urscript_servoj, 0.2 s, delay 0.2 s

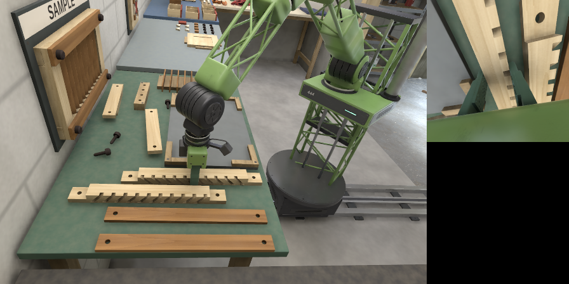R joints -4 53 83 0 44 39, 988 64 9, 0 0 -100, 57 82 0, 39. Torso joints 608. Base. Camera 1351 487 564, -57 -57 -60, -76 64 11
servoj([-0.0687, 0.9209, 1.4512, -0.0014, 0.7719, 0.6805])
rq_move(158)
set_torso([0.608])
set_base([0.000, 0.000, 0.0000])

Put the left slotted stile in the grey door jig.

servoj([-0.0691, 0.8849, 1.4422, -0.0008, 0.8164, 0.6797])
rq_move(252)
set_base([0.000, 0.000, 0.0004])
